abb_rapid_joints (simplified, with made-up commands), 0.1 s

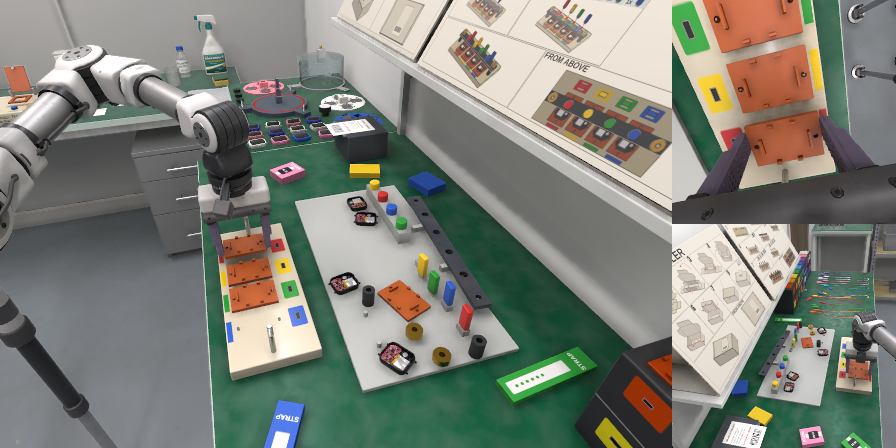R joints -71 103 85 129 77 86 32, 604 29 44, 0 0 -100, -100 1 0, 73. Torso joints 572. Base. Camera 601 -566 506, 23 77 -59, 95 -30 -2
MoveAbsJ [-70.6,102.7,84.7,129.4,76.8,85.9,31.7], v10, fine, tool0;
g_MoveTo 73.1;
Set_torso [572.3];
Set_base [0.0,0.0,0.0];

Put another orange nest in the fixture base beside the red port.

MoveAbsJ [-70.7,102.4,85.4,129.9,77.9,85.3,31.0], v40, fine, tool0;
g_MoveTo 66.4;
